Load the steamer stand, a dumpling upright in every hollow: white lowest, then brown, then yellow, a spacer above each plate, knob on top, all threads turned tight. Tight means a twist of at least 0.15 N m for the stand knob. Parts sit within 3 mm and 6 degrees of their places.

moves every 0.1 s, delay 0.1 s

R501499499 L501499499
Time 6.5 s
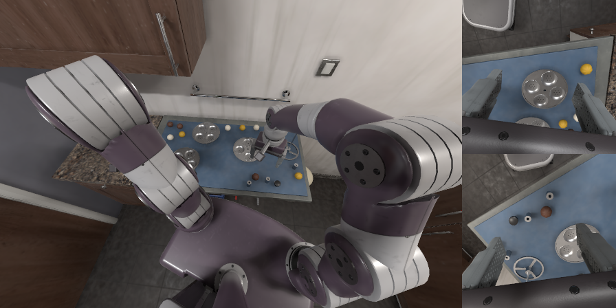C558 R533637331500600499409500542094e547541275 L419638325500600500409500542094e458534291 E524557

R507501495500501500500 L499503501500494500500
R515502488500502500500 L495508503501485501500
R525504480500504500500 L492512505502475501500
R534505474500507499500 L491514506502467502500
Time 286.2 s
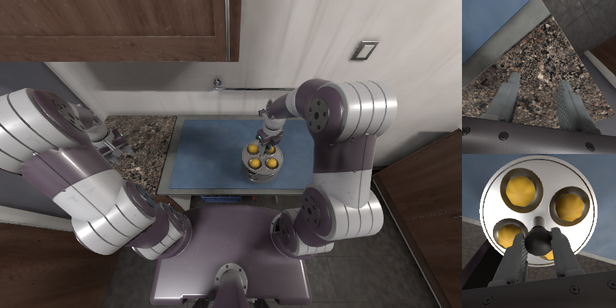C558 R536646349500600500591500541033e543543297 L391636333494600506425500434049e433541285 E500557

R500500499501502500500
hold
hold
R500500499501499500511
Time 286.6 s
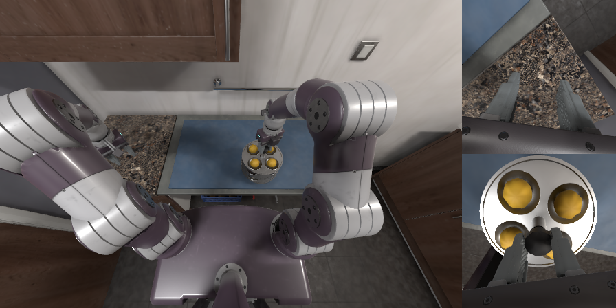C558 R536646349500600500592500539033e543543297 L391636333494600506425500434049e433541285 E500557

R500499499501495500500
R501498499500476500500
R501499499500455500500
R501499499501446500500
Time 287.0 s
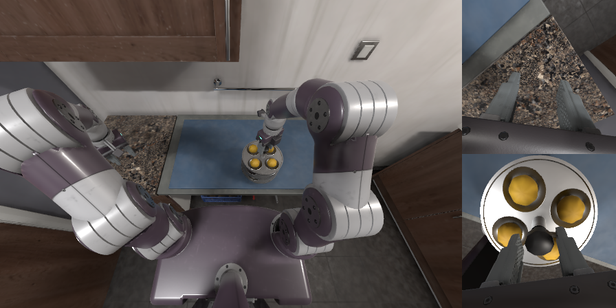C558 R537646349500600500572500569044e543543297 L391636333494600506425500434049e433541286 E500557

R501499499501444500500
R501499499500444500500
R500500499500444499500
R500500499500445499500
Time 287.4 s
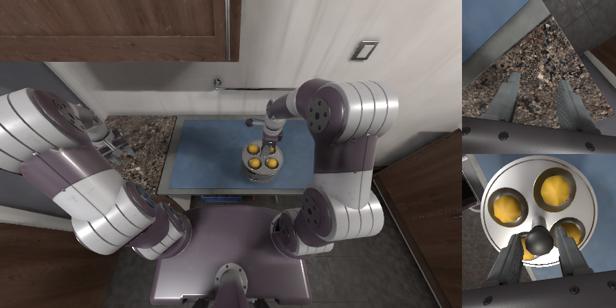C558 R536646349500600500495500600044e543543296 L391636333494600506425500434049e433541286 E500557

R501499499500445500500
R501499499500444500500
R501499499500444500500
R501499499500444500500
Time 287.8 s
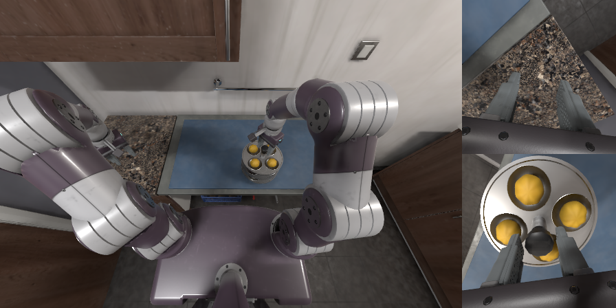C558 R537646349500600500415500553044e543543296 L391636333494600506425500434049e433541286 E500557

R501499499500445500500
R500499498500444499500
R500500499500444499500
R501500499500444500500
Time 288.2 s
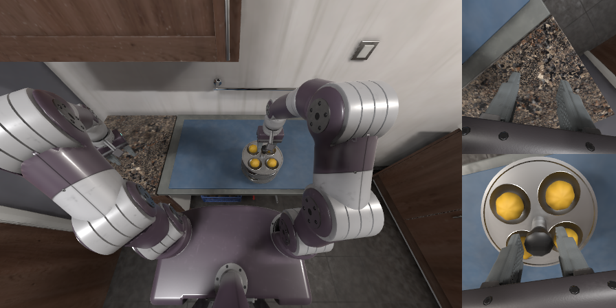C558 R536646349500600500402500481044e543543296 L391636333494600506425500434049e433541286 E500557

R501499499500444500500
R501499499500444500500
R501499499500445499500
R501499499500444499500
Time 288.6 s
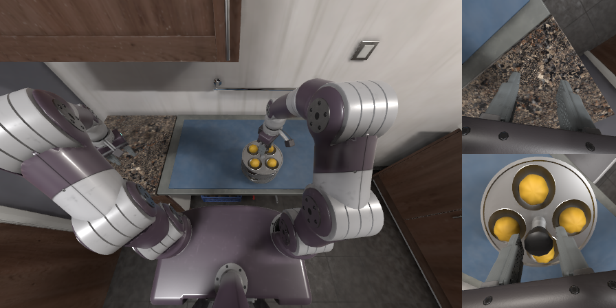C558 R537646349500600500450500414044e543543296 L391636333494600506425500434049e433541285 E500557

R500499499500444500500
R500500499500445500500
R501500499500446500500
R501499498500454500500
